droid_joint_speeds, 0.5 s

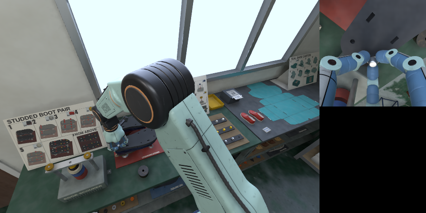R joints -28 35 95 -3 45 -162, 467 250 150, 0 1 -100, -98 -20 0, 12, tips 0 -13 146, 12 7 146, -12 7 146. Torso joints 309. Base. Camera 47 181 767, 69 -26 -68, -35 -94 0

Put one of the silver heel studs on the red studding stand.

[0.00, 0.00, 0.00, 0.00, 0.00, 2.05, 1.00, 0.000, 0.000, 0.000, 0.000, 0.000, 0.000, 0.000, 0.000, 0.000, 0.000, 0.000, 0.000, 0.000]
